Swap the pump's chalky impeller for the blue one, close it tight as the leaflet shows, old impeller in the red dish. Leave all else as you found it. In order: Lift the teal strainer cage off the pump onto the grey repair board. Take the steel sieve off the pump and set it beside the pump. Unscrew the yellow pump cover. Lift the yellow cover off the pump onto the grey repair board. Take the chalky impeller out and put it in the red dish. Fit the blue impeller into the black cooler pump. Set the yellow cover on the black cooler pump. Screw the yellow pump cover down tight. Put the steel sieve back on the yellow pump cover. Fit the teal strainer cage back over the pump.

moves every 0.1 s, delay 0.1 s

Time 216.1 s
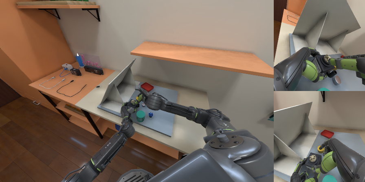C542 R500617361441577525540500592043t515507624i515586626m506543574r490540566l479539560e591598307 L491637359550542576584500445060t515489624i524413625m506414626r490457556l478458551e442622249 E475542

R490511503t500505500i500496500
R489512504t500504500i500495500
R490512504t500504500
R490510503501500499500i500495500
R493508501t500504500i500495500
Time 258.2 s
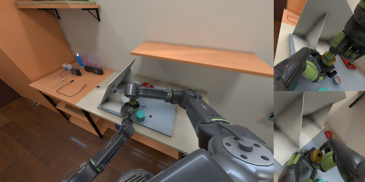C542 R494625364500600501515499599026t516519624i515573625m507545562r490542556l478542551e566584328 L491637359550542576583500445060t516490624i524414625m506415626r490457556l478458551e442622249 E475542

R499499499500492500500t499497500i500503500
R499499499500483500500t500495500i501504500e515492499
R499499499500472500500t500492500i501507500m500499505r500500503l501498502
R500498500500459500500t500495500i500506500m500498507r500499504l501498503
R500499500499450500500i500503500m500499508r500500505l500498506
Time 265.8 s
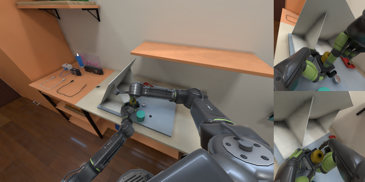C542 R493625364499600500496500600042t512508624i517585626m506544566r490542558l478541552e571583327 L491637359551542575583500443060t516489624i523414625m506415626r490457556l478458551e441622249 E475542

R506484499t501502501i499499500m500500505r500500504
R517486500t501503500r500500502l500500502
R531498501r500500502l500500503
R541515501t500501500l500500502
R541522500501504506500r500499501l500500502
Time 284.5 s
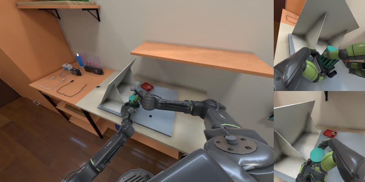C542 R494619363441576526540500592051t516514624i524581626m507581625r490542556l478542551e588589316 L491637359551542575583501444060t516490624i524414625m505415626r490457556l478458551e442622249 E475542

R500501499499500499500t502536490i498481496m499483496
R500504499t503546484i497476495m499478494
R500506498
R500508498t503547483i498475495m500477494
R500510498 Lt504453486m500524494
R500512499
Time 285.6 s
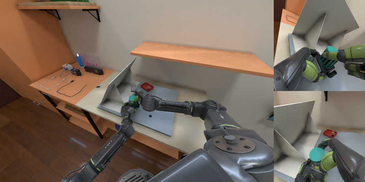C542 R494621364440575527539498592050t519515624i526580625m508580625r490542556l478542551e588590316 L491637360551542575583501444060t515489624i524414625m505414626r490457556l478458551e441622251 E475542

R499523500
R499525500
R499527500
R498499502500500500500 L499501502
hold
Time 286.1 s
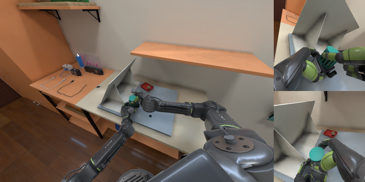C542 R494622364439574528539497592049t522515624i526579625m508579624r490542556l478542551e588591315 L491637360551542575583501444060t515489624i524414625m505415626r490457556l478458551e441622251 E475542

hold
R500501499t502547482m499477493
hold
R499501499 L498500499
R499500499
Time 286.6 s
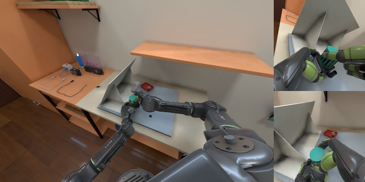C542 R494621364439574528539497592049t519515624i525579625m507579625r490542556l478542551e588591315 L491637360551542575583501444060t516490624i524414625m506415626r490457556l478458551e442622250 E475542

R499498499
R499497500
R500497500
hold
R500497499500500500500
hold
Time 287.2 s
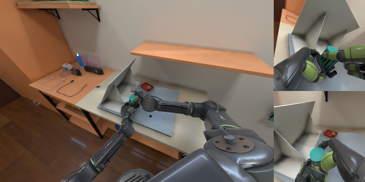C542 R494621364440575528539498592049t519515624i525579625m507579625r490542556l478542551e588591314 L491637360551542575583501444060t516490624i524414625m506415626r490457556l478458551e442622250 E475542

hold
hold
R500497499500501500500t501530493i498485498m499486497 Lt501470495i499515499m500515497
R500497498500502500500t500505500i500497500m500497500 Lt500495500i500503500m500503500
Rt500498500i500502500m500502500 Lt500502500i500498500m500498500
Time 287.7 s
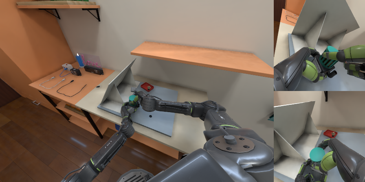C542 R494621363440575528540498592050t519515625i525579626m507579625r490542556l478542551e588591314 L491637360551542575583501444060t516490624i524414625m506415626r490457556l478458551e442622249 E475542

R500498499500502501500t501497500i500504500m500504500 Lt500503500i500496500m499496500
R500498498500503500500t500491499i500508500m500507500r500499501l500499501 Lt500509499i500493500m500492500r500501501l500501501
R500498497t499480499i500519500m500519500r500499504l500499504 Lt499519498i499486500m500483499r500500503
R502493497t497481499i499515500m500517500l500499503 Lt499514499i500489500m501489499r500501504l501502505
R506486496500498500500t497490500m500510500r500499507l501499506 L500498498t500506500i500497500m500496500r500503504l501501504
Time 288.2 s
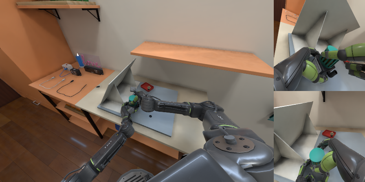C542 R494620363441575530544498590073t518503625i525591626m506590626r490541558l478541553e587592315 L491638359551542575583500444082t515501624i524404625m506404626r490458557l478459551e442622249 E475542

R511477494500497500500t498499500r500499505l501499504 L497495492t500499501m500502500r500502505l501502504e491499500
R515470492500496500500r500499505l501499504 L494493484t500498501r500500504l501501504e481499497
R519468490t499502500r500500502 L489489474r500500504l501500504e477502489
R521469488 L486485467t500499500r500500502e477505481
R519475489 L485482464t500499500r500500502e478505478
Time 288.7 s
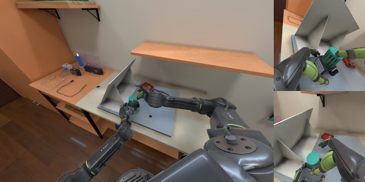C542 R501608360440575528540498592091t515494624i524599626m507600625r490540566l479539559e595583313 L488635353551542575583500444091t515507624i524401625m506401625r490459564l479461558e435622247 E475542

R514482492 L486479465r500500501e479504479
R507490496 L488480471
R502496499 L491485479
L495491489
hold
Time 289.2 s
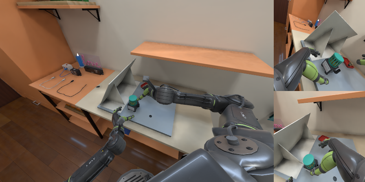C542 R508600357440575527539498592090t515494624i524599626m507600625r490540566l479539559e601577312 L482626337551542575583500444090t515506624i524401625m506401625r490460566l479461559e425624237 E475542

hold
hold
hold
hold
hold
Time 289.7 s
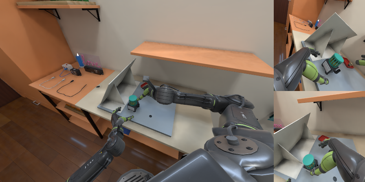C542 R508600357440575527540498592090t515494624i524599626m507600625r490540566l479539559e601577311 L482625337551542575583500444090t515506624i524401625m506401625r490460566l479461559e425624236 E475542

hold
hold
hold
hold
hold
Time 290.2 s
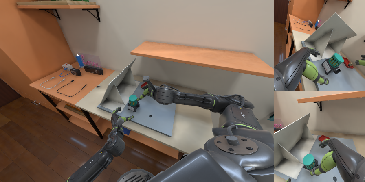C542 R508600357440575527539498592090t515494624i524599626m507600625r490540566l479539559e601577311 L482625337551542575583500444090t515506624i524401625m506401625r490460566l479461559e425624236 E475542

done
